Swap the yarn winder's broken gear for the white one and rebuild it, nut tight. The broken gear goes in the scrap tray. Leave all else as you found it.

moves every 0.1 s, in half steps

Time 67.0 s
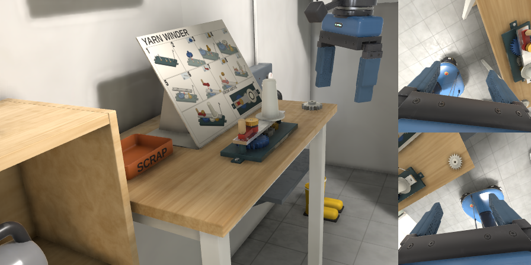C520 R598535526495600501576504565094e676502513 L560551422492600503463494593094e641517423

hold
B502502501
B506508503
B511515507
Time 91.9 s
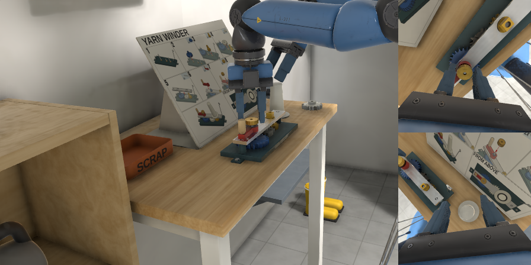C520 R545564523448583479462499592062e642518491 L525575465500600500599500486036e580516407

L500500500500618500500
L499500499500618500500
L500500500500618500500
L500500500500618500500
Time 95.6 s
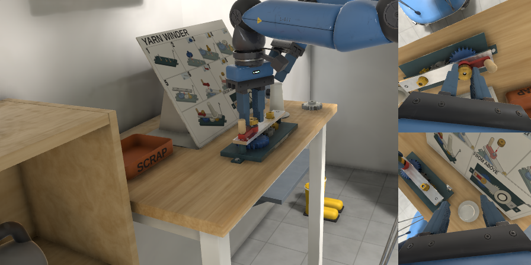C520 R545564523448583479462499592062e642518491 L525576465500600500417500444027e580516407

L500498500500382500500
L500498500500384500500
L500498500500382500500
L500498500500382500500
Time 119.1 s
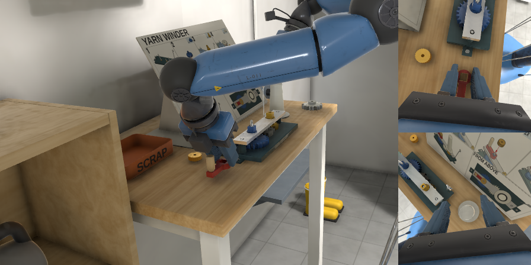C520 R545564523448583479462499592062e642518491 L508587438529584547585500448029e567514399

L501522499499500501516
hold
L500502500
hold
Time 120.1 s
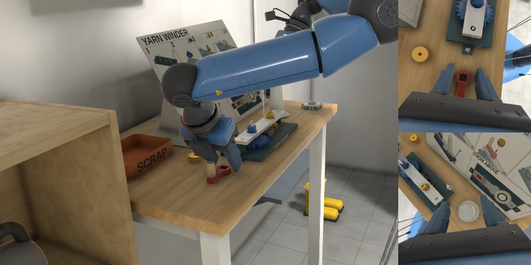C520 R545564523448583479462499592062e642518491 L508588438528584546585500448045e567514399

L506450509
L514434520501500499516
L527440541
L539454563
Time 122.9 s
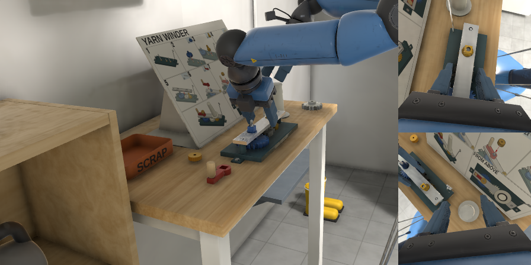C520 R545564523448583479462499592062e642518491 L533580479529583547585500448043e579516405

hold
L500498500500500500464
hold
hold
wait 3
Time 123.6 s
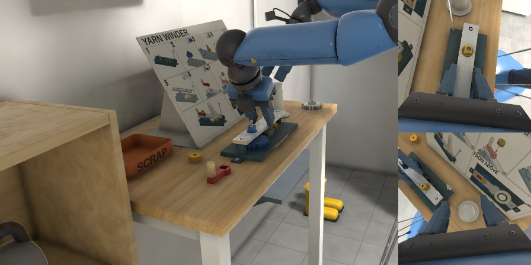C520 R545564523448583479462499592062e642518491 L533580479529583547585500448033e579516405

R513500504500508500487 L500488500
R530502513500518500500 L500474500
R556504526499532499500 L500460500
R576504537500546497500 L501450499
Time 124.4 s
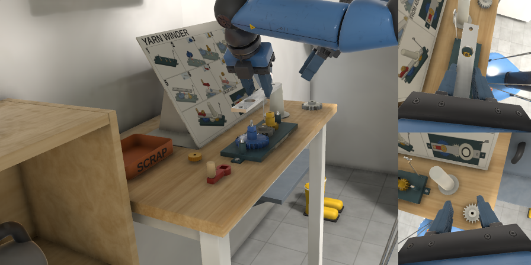C520 R572569536446584508516500599049e660516476 L531560476524583549589500455033e582517403

R530542516501518499500 L458468449500464500500
R511534506500508500500 L445494436501454499500
R504518501 L441512429501448499500
L440522425500446500500
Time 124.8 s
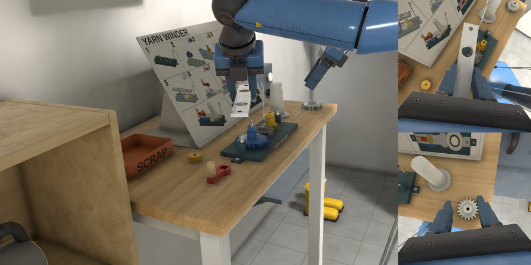C520 R574575537447584511521501598049e661516474 L519559461507583555599499489033e588518397

L438526423499446501500
L437528422499444501500
R500500500 L438528420500444500500
L437528419500444500500
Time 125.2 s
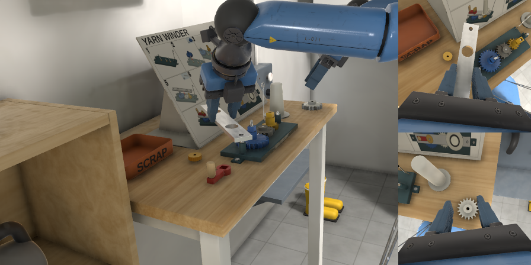C520 R575575537447584511521500598049e661516474 L506565444483583554595499531033e593518395

L437528419499444501500
L438528417499444501500
L441532417499446501500
L443538422500448500500
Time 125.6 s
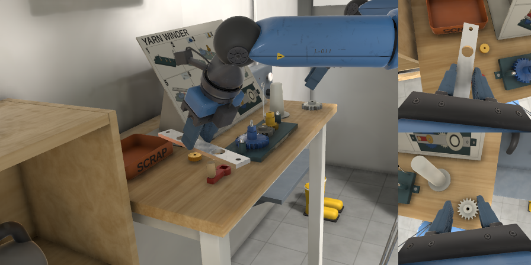C520 R575575537447584511521500598049e661516474 L492572425463583542575499567033e594518395

L452552435500456500500
L465564453499468501500
L480562474499482501500
L493550490
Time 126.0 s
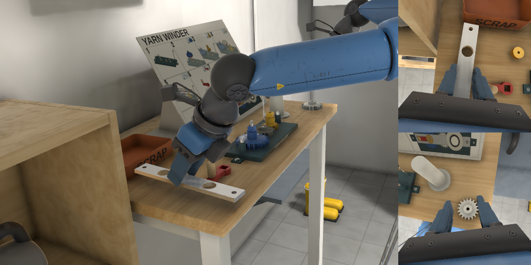C520 R574575537447584511521500598049e661516474 L486585417455583534560499580033e591518395

L500536497
L501522499500500500515
L500510500
L500502500
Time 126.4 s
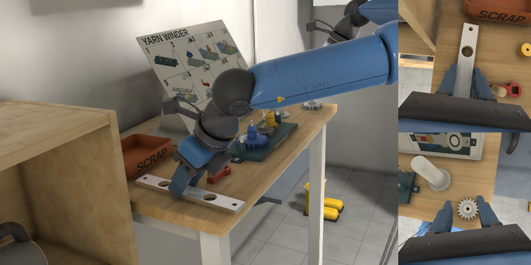C520 R575575537447584511521500598049e661516474 L486589416455583534560499580033e589518395

hold
hold
hold
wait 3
L500486500
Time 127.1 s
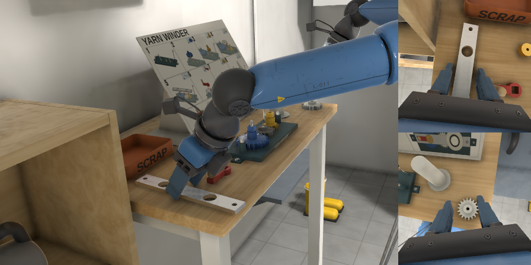C520 R575575537447584511521500598049e661516474 L486589416455583534560499580048e589518395

L501470501
L506446509500502500500
L513426518500508500500
L528426537500518500500
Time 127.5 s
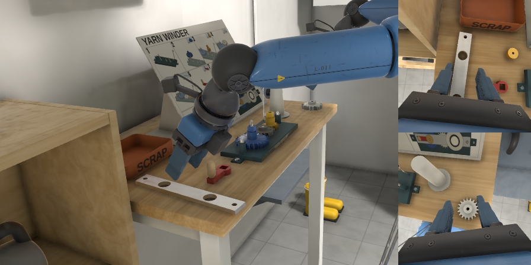C520 R575575537447584511521500598049e661516474 L487578418456583535562500579048e592518395

L541438558500526500500
L553458577500534500500
L561478588500540500500
L567490591500544500500
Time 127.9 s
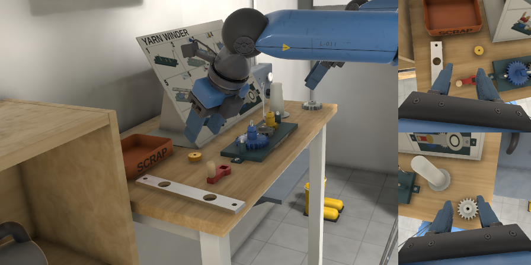C520 R575575537447584511521500598049e661516474 L498568434465583544579500562048e597518395

L567496591500544500500
L567496591501544499500
L567496591501544499500
L567496591500544500500
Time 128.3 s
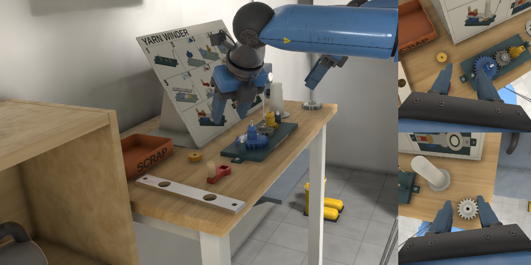C520 R575575537447584511521500598049e661516474 L513567454481583552594500533048e598518393

L569496590500542500500
L567494588501542499500
L566496584500542497500
L555504570501536499500
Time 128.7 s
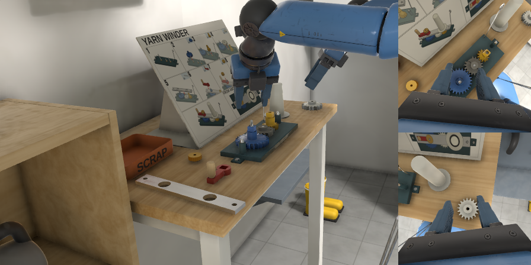C520 R575575537447584511521500598049e661516474 L527566473498584555600500502048e593518395

L542512554501526499500
L524518533500516500500
L510522513
L503516503
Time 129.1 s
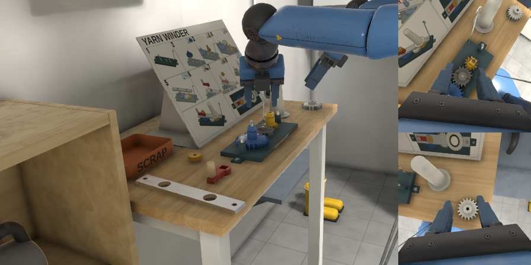C520 R575575537447584511521500598049e661516474 L533570481506584554599500489048e590518397

hold
hold
hold
L500512500501500499489
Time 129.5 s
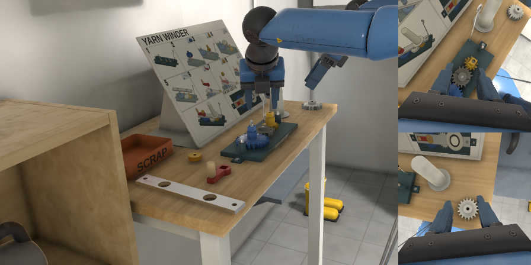C520 R575575537447584511521500598049e661516474 L533571481506584555599500489048e590518397

L503526500
L503540500
L500550500
L500542500
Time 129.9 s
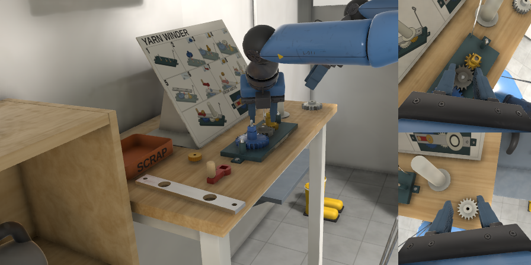C520 R575575537447584511521500598049e661516474 L533580481506583555599500489037e590518398

L500526500
L500512500
L501504499
L501500499
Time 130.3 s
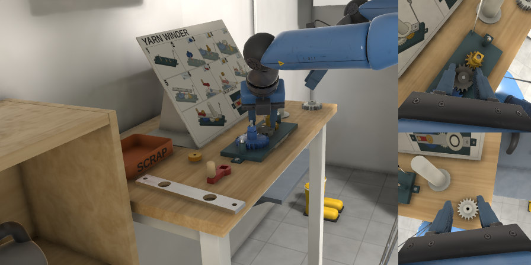C520 R575575537447584511521500598049e661516474 L533583481506583555599500489037e589518398

L501500499500500500463
hold
hold
hold
hold
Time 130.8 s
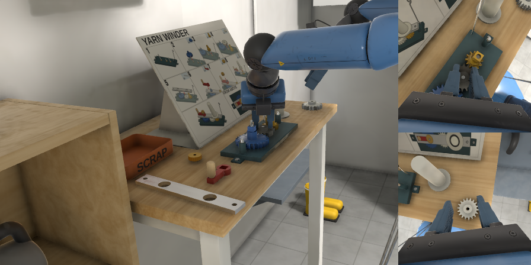C520 R575575537447584511521500598049e661516474 L533583481506583555599500489022e589518398

hold
hold
hold
L500486500
L500472500
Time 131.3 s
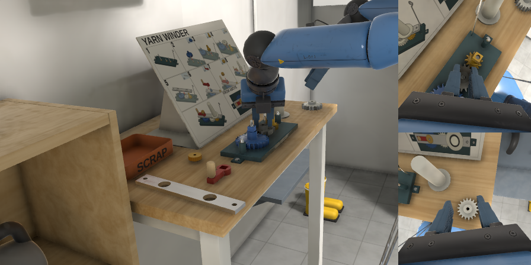C520 R575575537447584511521500598049e661516474 L533581481506583555599500489021e589518398

L500458500
L499448499
L489438494500496500500
L473434487500492500500
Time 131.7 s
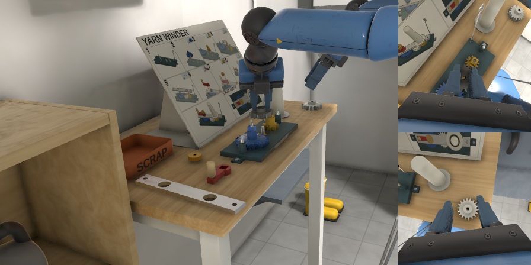C520 R575575537447584511521500598049e661516474 L532569480505583555600500492021e590518397

L451452476500484500500
L430476465500476500500
L414494458500472500500
L404504457500468500500
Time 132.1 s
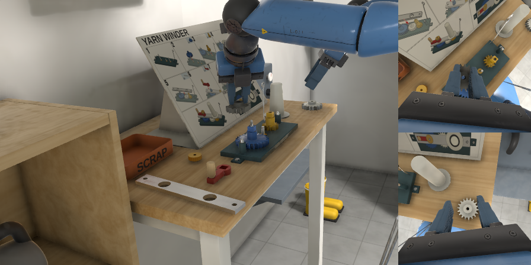C520 R575575537447584511521500598049e661516474 L515564472495583555600499510021e588518398

L399506460499466501500
L397508464499464501500
L396506468499464501500
L394506472499466501500
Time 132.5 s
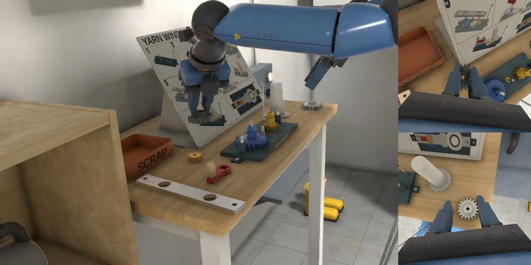C520 R575575537447584511521500598049e661516474 L492566464481583552593499536021e579517401

L393506479500466500500
L391508483500464500500
L393508488499466501500
L395508491499468501500
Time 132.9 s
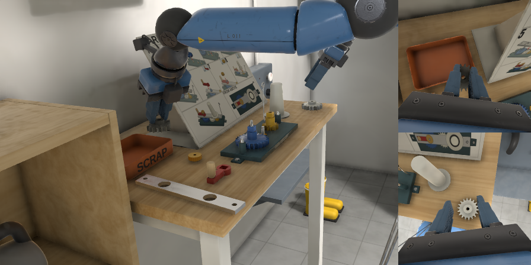C520 R575575537447584511521500598049e661516474 L469568460469584545581499558021e564513406

L412510496500472503500
L435516499500478503500
L463522500500488500500
L486524500500496500500
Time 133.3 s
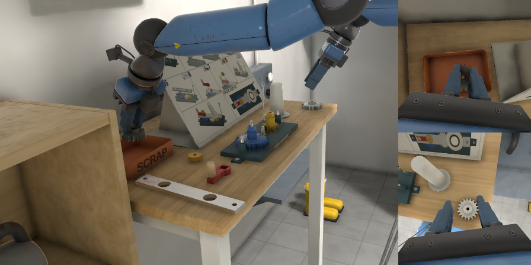C520 R574575537447584511521500598049e661516474 L456572459463583541573499568021e553508409

L497514500
hold
L501500501
hold
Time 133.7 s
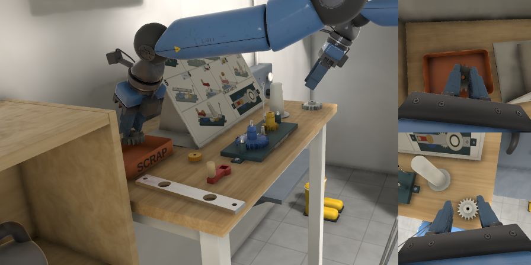C520 R575575537447584511521500598049e661516474 L456573459462583540573500569021e552507410

L500502500
L500514500
L500528500
L500540500
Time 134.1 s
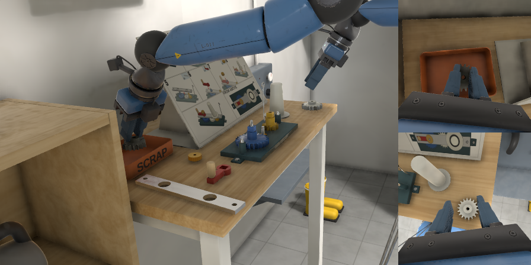C520 R575575537447584511521500598049e661516474 L456578460463583541573499568021e551507410

L501546499
L501538499
L500524500500498500517
L500510500
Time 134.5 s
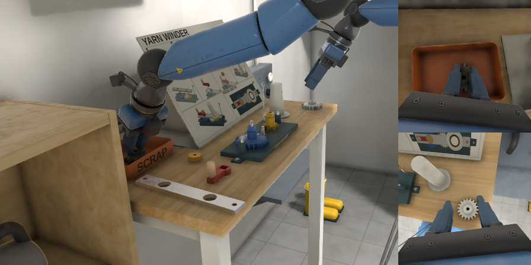C520 R574575537447584511521500598049e661516474 L456585460462583540572499569021e548505411

hold
hold
hold
hold
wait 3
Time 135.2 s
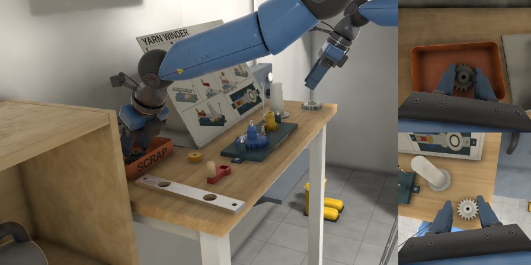C520 R575575537447584511521500598049e661516474 L456585459462583540572499569038e548505411

R500512500500500500488 L500486500
R500526500 L501470499
R500540500501498499500 L509456489
R501548501 L517450475500498500523
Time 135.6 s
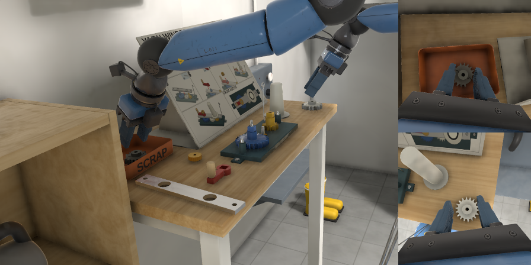C520 R574582537447584511520500598047e661516475 L458578458462583540572500569038e552507409

R501540501 L533466451500494500500
R500526500 L549488430500492500500
R501512499 L557502416500490500500
R501504499500500500463 L560506410501490501500
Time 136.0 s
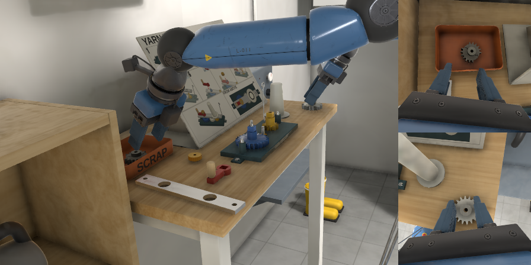C520 R574587538447584511520500598030e659516476 L468575442459583537567500574059e567514402

L562508409500490500500
L562508409500488500500
L559508414500490500500
L553508423500492500500
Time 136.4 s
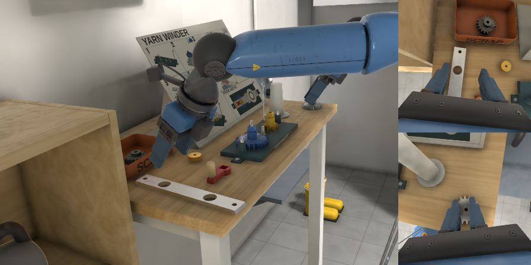C520 R574587538447584511520500598020e659516476 L482577423456583535562500579061e585518396

L537506444500494500500
L523504466499496501500
L510502485
L503502494499498499500
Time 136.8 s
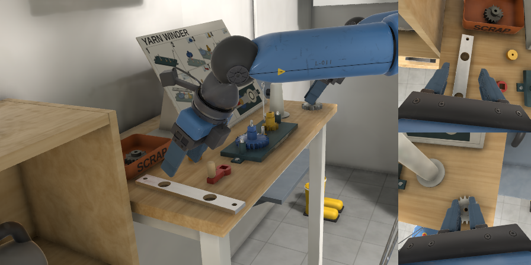C520 R574587538447584511520500598020e659516476 L486577416455583533560500580061e592518395

hold
hold
hold
hold
R500488500
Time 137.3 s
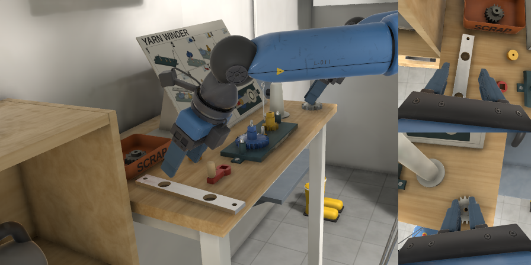C520 R574586538447584511520500598020e659516476 L486577416455583533559500581061e592518395

R500472500
R499452493500498500500
R493438482500494500500
R485440462500488500500
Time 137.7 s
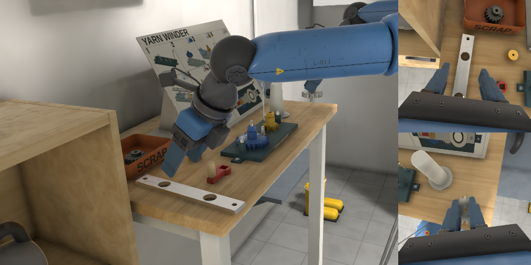C520 R573575535447584510517499598020e662516474 L486577416455583533559500581061e592518395

R476454442500482500500
R465472425499476501500
R457486413499472501500
R451492408499470501500
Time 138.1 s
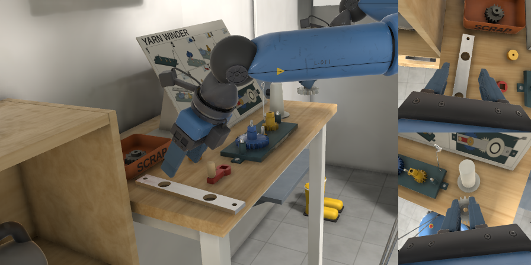C520 R566570517446584500499499600020e666515476 L486577416455583533559500581061e592518395

R447492409499468501500
R441490415500468500500
R438490417500468500500
R434492419499468501500
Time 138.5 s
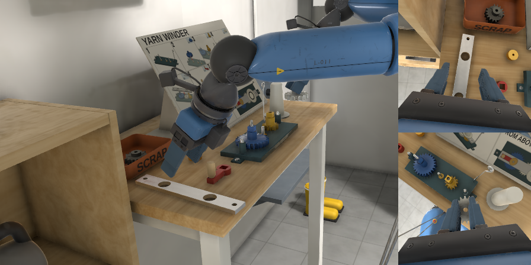C520 R553568498448584488475499597020e662517483 L486577416455583533559500581061e592518395

R430492423497468500500
R427490429497468500500
R426492433500470500500
R434500441500474500500
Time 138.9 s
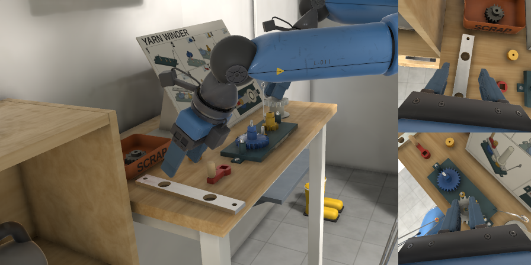C520 R538567483452585476454499589020e647518488 L486577416455583533559500581061e592518395

R442510453499478501500
R462530470499484501500
R479544484500492500500
R492540494
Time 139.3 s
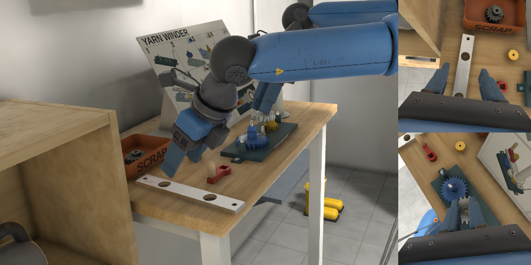C520 R530574477455584471446500584020e637517488 L486577416455583533559500581061e592518395

R497528500
R501514501
hold
hold
hold
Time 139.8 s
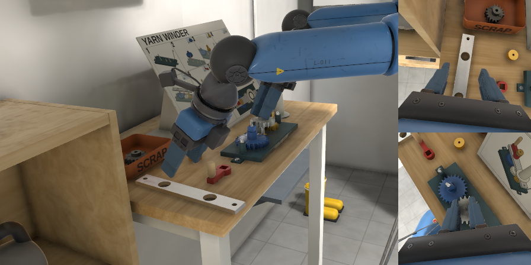C520 R530577477455584471446499584020e636517488 L486577416455583533559500581061e592518395

R500502500
hold
R501504499
R501506499
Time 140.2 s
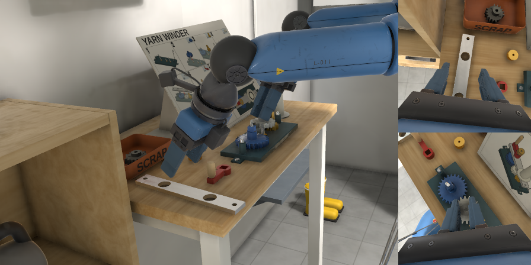C520 R530577477455584471446499584020e636517488 L486577416455583533559500581061e592518395

R500510500
R500510500
R501510501
R500510500
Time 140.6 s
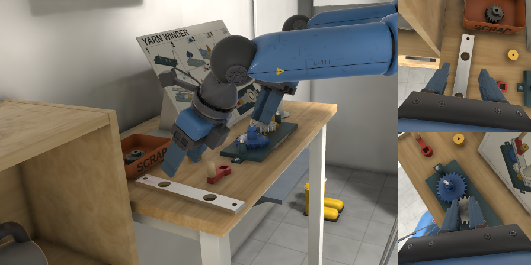C520 R530580477455584471446499584020e636517488 L486577416455583533559500581061e592518395

R500510500
R500510500
R500510500
R500510500
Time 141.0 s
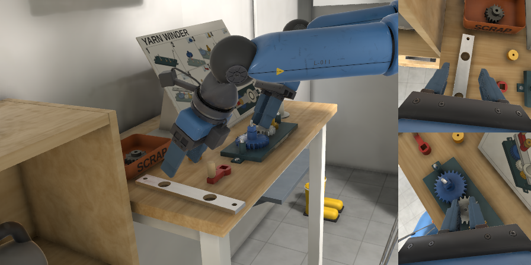C520 R530582477455584471446499584020e635517488 L486577416455583533559500581061e592518395

R500510500
hold
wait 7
R500500500500498500517
hold
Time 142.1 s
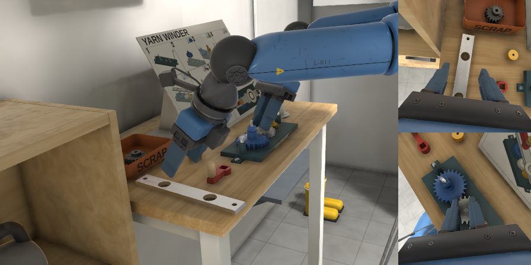C520 R530583477455584471445499584020e635517488 L486577416455583533559500581061e592518395

hold
hold
hold
R500498500
hold
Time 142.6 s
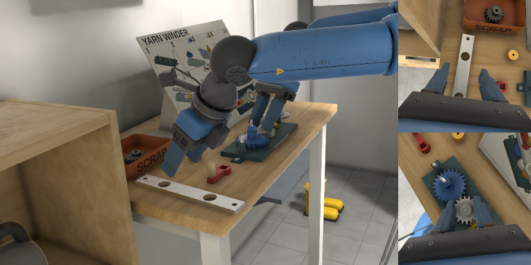C520 R530583477455584471445499584037e635517488 L486577416455583533559500581061e592518395

hold
R501488501 L500512500500500500488
R501474501 L500526500
R500452503 L500538500
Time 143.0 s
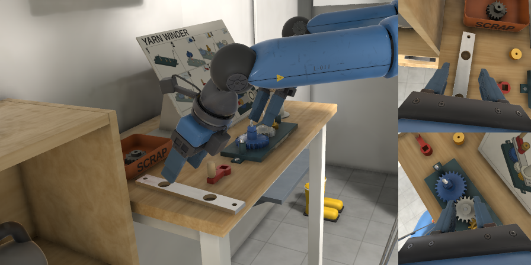C520 R531579477455584471445499583037e636517488 L486581416455583533559500581061e591518395

R498432510500502500537 L500548500
R498428527500504500500 L500540500
R498438547500504500500 L500526500
R497460568499506501500 L500512500
